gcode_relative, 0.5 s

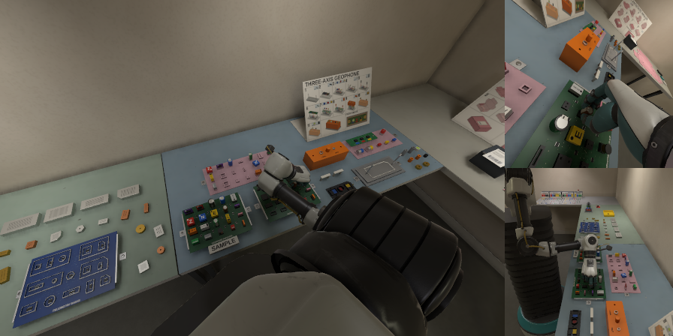R 277 -496 44, -1 -4 -100, -33 -94 4, 8, tips 15 34 123, 24 56 126, 6 58 125, -10 43 56, -22 42 51. Base. Head -41 52. Camera 46 -53 737, 47 -41 -78, -66 -75 0

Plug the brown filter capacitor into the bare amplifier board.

G91 G1 X1.0 Y0.5 Z8.3 A0.0 B0.0 C0.0 S0.0
M100 (thumb) -2.0 -10.3 3.8
M100 (index) 1.6 5.6 2.2
M100 (middle) 0.2 4.1 2.7
